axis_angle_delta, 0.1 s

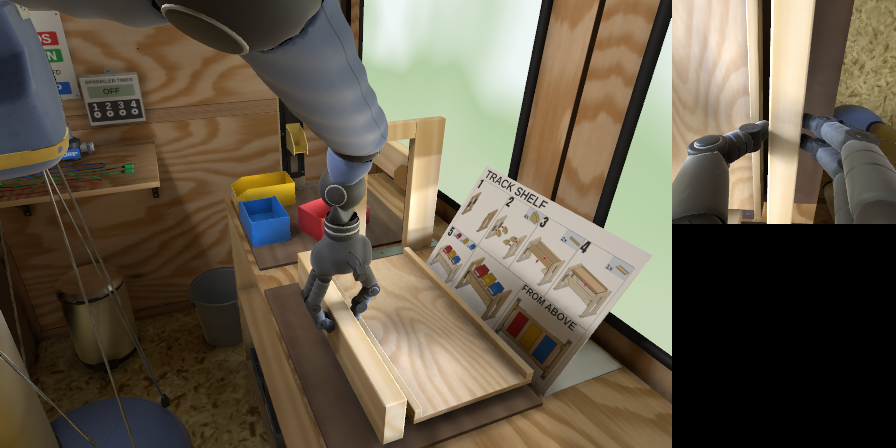R 534 -495 94, 0 0 -100, -98 18 0, 32, tips 0 -27 176, 15 27 178, -15 28 178. Base. Camera 173 -1077 661, 45 75 -48, 86 -51 0

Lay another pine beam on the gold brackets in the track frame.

position: 0.0 1.1 3.8; rotation: -0.22 -0.82 -0.53 0.1; gripper: 1.7; thumb: 0.0 3.2 -1.5; index: 0.0 -2.6 -0.9; middle: 0.0 -2.6 -1.0
base: 0.0 0.0 0.0
